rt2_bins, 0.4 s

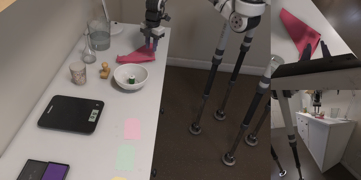R 601 -221 926, 0 -1 -100, -21 98 -1, 32. Camera 1265 575 1575, -44 -60 -67, -82 57 2

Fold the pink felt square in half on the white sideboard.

0 119 131 121 128 128 68 181
